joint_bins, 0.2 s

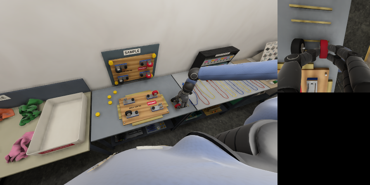R joints 91 74 -124 118 -63 -13 -52, 493 -506 63, -6 -1 -100, -100 -6 6, 15, tips 0 -19 175, 15 19 177, -15 18 178. Torso joints 848. Camera 128 -26 856, 60 -13 -79, -22 -98 -1

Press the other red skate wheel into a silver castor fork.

129 128 128 129 127 128 128 1 128 128 128 128 128 128 128 128 127 128
